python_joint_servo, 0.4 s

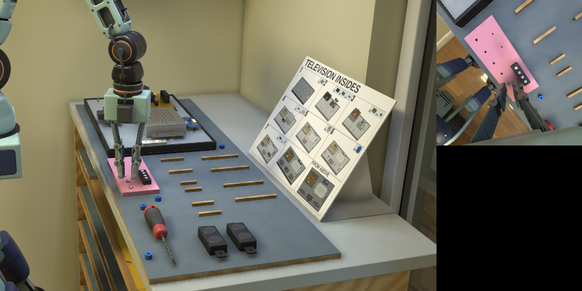R joints -16 17 -33 138 19 29 -103, 332 -78 57, 0 0 -100, 94 -35 0, 17. Torso joints 397. Base. Camera 53 -1458 644, 32 88 -35, 95 -32 4
arm.servo_j([-0.280, 0.295, -0.579, 2.414, 0.339, 0.507, -1.790])
arm.gripper.move(0.017)
torso.move(0.397)
base.move(0.000, 0.000, 0.000)

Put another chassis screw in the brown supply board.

arm.servo_j([-0.239, 0.334, -0.536, 2.421, 0.387, 0.466, -1.843])
